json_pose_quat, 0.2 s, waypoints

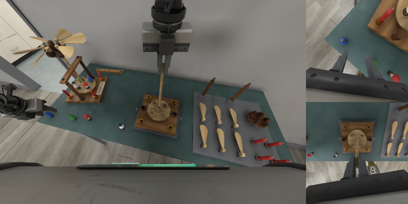R 376 -31 1115, 0 0 -100, 0 -100 0, 9. L 341 520 886, 30 10 -95, 31 -95 -1, 48. Base. Head 0 57. Camera 110 0 1334, 55 0 -84, 0 -100 0
{"right": {"position": [0.376, -0.031, 1.115], "rotation": [0.001, 1.000, 0.001, -0.001], "gripper": 0.009}, "left": {"position": [0.341, 0.520, 0.886], "rotation": [0.028, -0.975, -0.154, -0.157], "gripper": 0.048}, "base": [0.000, 0.000, 0.000], "head": [0.001, 0.994]}

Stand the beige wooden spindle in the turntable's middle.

{"right": {"position": [0.376, -0.031, 1.116], "rotation": [0.000, 1.000, 0.000, 0.000], "gripper": 0.000}, "left": {"position": [0.342, 0.571, 0.872], "rotation": [0.028, -0.971, -0.167, -0.169]}, "base": [-0.001, 0.000, 0.000], "head": [0.007, 0.986]}
